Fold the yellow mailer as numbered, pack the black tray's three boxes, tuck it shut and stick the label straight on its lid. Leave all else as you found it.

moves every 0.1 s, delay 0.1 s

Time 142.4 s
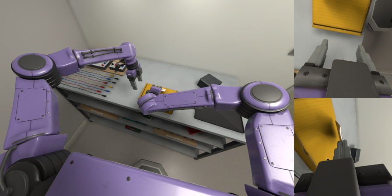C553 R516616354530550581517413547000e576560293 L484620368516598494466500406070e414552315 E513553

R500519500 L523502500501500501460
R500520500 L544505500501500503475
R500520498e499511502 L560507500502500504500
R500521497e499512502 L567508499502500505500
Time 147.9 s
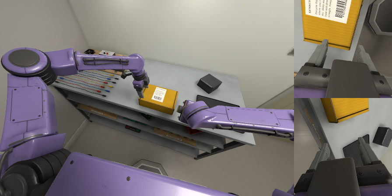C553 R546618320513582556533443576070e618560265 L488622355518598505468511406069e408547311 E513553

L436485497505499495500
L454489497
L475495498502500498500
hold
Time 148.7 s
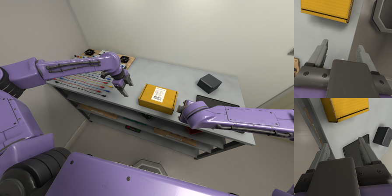C553 R546618320513582556533443576070e618560265 L471618354522597510469517406069e391551301 E513553

hold
R500500499 L499500500
R500500499
L499500500
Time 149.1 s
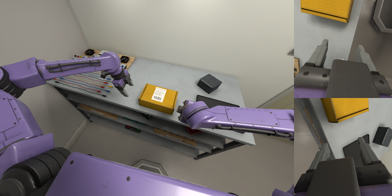C553 R546618319513582556533443576070e618560265 L470618354522597510469517406069e391551300 E513553

hold
hold
hold
hold
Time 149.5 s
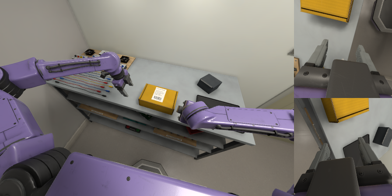C553 R546618319513582556533443576070e618560265 L470618354522597510469517406069e391551300 E513553

hold
hold
hold
hold
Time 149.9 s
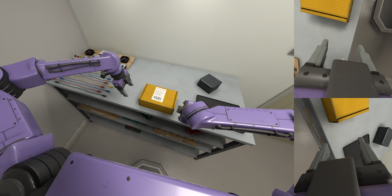C553 R546618319513582556533443576070e618560265 L470618355522597510469517406069e391551300 E513553

done
